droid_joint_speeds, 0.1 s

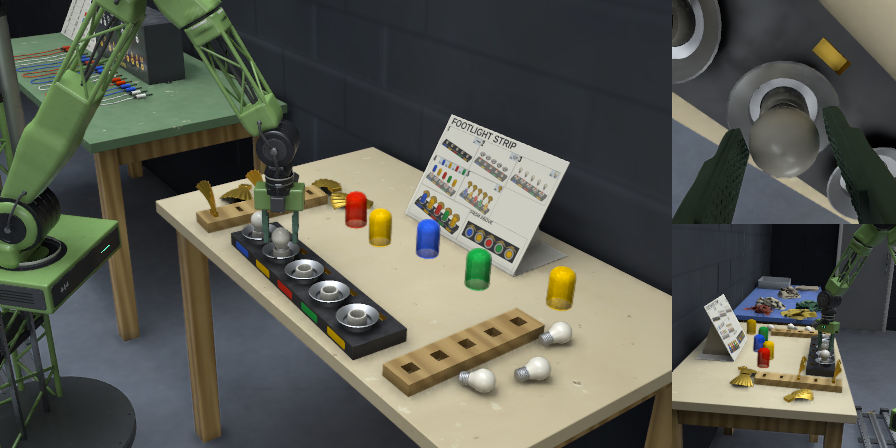R joints -7 28 123 0 30 -93, 680 78 77, 0 0 -100, 99 17 0, 55. Torso joints 547. Base. Camera 1202 -1546 959, -21 87 -44, 97 23 0

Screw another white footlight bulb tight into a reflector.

[0.00, 0.01, -0.01, -0.02, 0.01, -1.48, 0.47, 0.000, 0.000, 0.000, 0.00]
